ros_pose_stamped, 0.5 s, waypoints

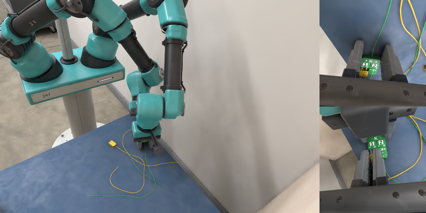R 568 109 848, 78 -28 -56, -34 -94 0, 6. L 628 79 835, 1 0 -100, -34 -94 0, 32. Camera 1008 -196 1486, -55 46 -69, 54 83 12
right_pose: {position: {x: 0.5684, y: 0.1095, z: 0.8476}, orientation: {x: 0.870, y: -0.151, z: 0.462, w: 0.083}}
right_gripper: {position: 0.0056}
left_pose: {position: {x: 0.6284, y: 0.0790, z: 0.8349}, orientation: {x: -0.985, y: 0.172, z: -0.004, w: 0.000}}
left_gripper: {position: 0.0318}

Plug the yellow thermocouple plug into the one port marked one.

right_pose: {position: {x: 0.5765, y: 0.1063, z: 0.8468}, orientation: {x: 0.870, y: -0.151, z: 0.462, w: 0.083}}
right_gripper: {position: 0.0078}
left_pose: {position: {x: 0.6268, y: 0.0799, z: 0.8349}, orientation: {x: -0.985, y: 0.172, z: -0.004, w: 0.000}}
left_gripper: {position: 0.0218}
